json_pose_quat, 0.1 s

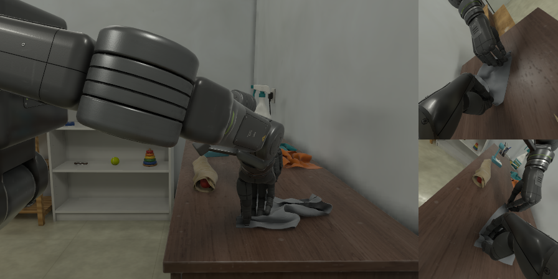R 487 0 814, 0 0 -100, 18 98 0, 13, tips 16 35 122, 21 61 124, 4 64 124, -12 61 122, -28 63 109. L 541 139 841, 13 5 -99, -34 94 0, 0, tips 9 -42 124, 18 -48 125, 3 -49 126, -12 -47 122, -28 -49 109. Base. Camera 376 -670 1108, 4 98 -18, 100 -4 1
{"right": {"position": [0.487, 0.000, 0.814], "rotation": [0.001, 0.088, 0.996, -0.002], "gripper": 0.013, "thumb": [0.016, 0.035, 0.122], "index": [0.021, 0.061, 0.124], "middle": [0.004, 0.064, 0.124], "ring": [-0.012, 0.061, 0.122], "little": [-0.028, 0.063, 0.109]}, "left": {"position": [0.541, 0.139, 0.841], "rotation": [0.068, -0.172, 0.983, 0.011], "gripper": 0.000, "thumb": [0.009, -0.042, 0.124], "index": [0.018, -0.048, 0.125], "middle": [0.003, -0.049, 0.126], "ring": [-0.012, -0.047, 0.122], "little": [-0.028, -0.049, 0.109]}, "base": [0.000, 0.000, 0.000]}

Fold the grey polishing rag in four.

{"right": {"position": [0.487, 0.000, 0.809], "rotation": [0.000, 0.088, 0.996, -0.005], "thumb": [0.015, 0.033, 0.123], "index": [0.021, 0.059, 0.124], "middle": [0.004, 0.064, 0.125], "ring": [-0.012, 0.060, 0.122], "little": [-0.028, 0.061, 0.109]}, "left": {"thumb": [0.017, -0.062, 0.116], "index": [0.019, -0.036, 0.120], "middle": [0.004, -0.041, 0.123], "ring": [-0.012, -0.048, 0.122], "little": [-0.028, -0.050, 0.109]}}
